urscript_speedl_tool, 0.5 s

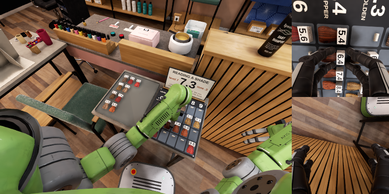R 553 617 158, 0 100 0, -98 0 18, 126, tips 18 -74 147, 18 74 147, -18 74 147, -18 -74 147. L 132 664 284, 0 100 0, 40 0 92, 21, tips 19 19 147, 18 -19 147, -18 -19 146, -18 19 146. Base. Head 10 56. Camera 692, 0 83 55, 100 0 0

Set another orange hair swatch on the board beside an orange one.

speedl(in_tool([0.000, 0.000, 0.000, 0.00, 0.00, 0.00]), a=5) # right
rq_move(0) # right
set_thumb([0.000, 0.000, 0.000]) # right
set_index([0.000, 0.000, 0.000]) # right
set_middle([0.000, 0.000, 0.000]) # right
set_ring([0.000, 0.000, 0.000]) # right
speedl(in_tool([0.079, -0.007, -0.056, 0.00, 0.00, 0.00]), a=5) # left
rq_move(210) # left
set_thumb([0.000, 0.002, 0.000]) # left
set_index([0.000, 0.000, 0.000]) # left
set_middle([0.000, 0.000, 0.000]) # left
set_ring([0.000, 0.002, 0.000]) # left
set_base([0.000, 0.000, 0.000])
set_head([0.00, 0.00])
